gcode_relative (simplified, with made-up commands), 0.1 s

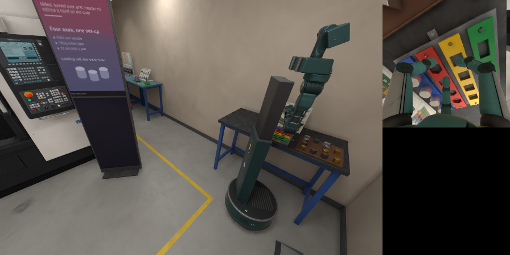R 210 288 87, 1 1 -100, -100 -6 -1, 47, tips 0 -32 152, 27 16 152, -28 16 152. Base. Camera -509 -1096 775, -17 85 -50, 97 22 4

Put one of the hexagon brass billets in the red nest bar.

G91 G1 X11.6 Y-20.6 Z-0.7 A0.2 B-0.1 C-3.5 S47.6
